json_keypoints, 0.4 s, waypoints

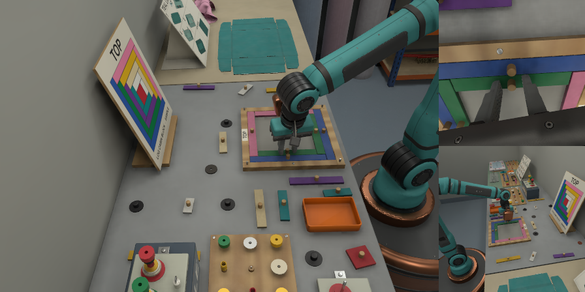R 506 115 31, 3 -14 -99, 98 18 0, 30. Camera 638 907 767, 7 -74 -67, -100 -3 -6
{"arm": {"points": [502.1, 131.7, 149.9, 480.7, 110.2, 31.1, 530.3, 119.5, 31.1]}}

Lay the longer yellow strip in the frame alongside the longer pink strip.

{"arm": {"points": [505.7, 134.9, 178.0, 484.3, 113.4, 59.2, 533.8, 122.7, 59.3]}}
